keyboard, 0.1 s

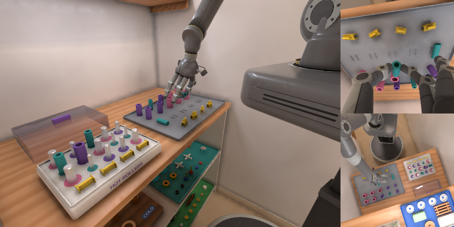R 66 268 815, -13 98 14, -73 0 -68, 17, tips 0 -23 175, 30 102 173, 0 17 178, -30 97 175. Base. Camera 392, -1 43 90, 100 2 0

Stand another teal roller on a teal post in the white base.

> a15 r3 s17 k3 e2 l2 x15
